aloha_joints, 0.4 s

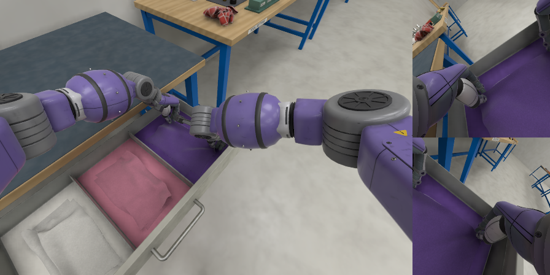R joints 99 7 -109 76 46 -75 114, 532 17 726, -12 7 -99, 87 -47 -13, 0, tips 16 44 123, 22 53 127, 3 50 125, -12 47 122. L joints 92 32 -87 55 82 -39 -9, 630 192 725, -12 7 -99, -85 51 13, 1, tips 15 -40 123, 21 -55 125, 4 -56 125, -13 -50 122. Torso joints 408. Base. Head 6 54. Camera 166 7 1278, 58 6 -81, 10 -99 0
[1.597, 0.558, -1.527, 0.968, 1.438, -0.678, -0.152, 0.01, 0.015, -0.040, 0.123, 0.021, -0.055, 0.125, 0.004, -0.056, 0.125, -0.013, -0.050, 0.122, 1.729, 0.121, -1.905, 1.324, 0.802, -1.309, 1.990, 0.00, 0.016, 0.044, 0.123, 0.022, 0.053, 0.127, 0.003, 0.050, 0.125, -0.012, 0.047, 0.122, 0.408, 0.000, 0.000, 0.000, 0.101, 0.949]

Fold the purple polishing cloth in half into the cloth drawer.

[1.595, 0.542, -1.524, 0.945, 1.440, -0.676, -0.163, 0.00, 0.018, -0.062, 0.113, 0.020, -0.041, 0.120, 0.004, -0.049, 0.122, -0.013, -0.050, 0.122, 1.726, 0.119, -1.902, 1.308, 0.808, -1.306, 1.981, 0.00, 0.018, 0.063, 0.114, 0.019, 0.035, 0.119, 0.004, 0.043, 0.121, -0.012, 0.047, 0.122, 0.408, 0.000, 0.000, 0.000, 0.100, 0.949]
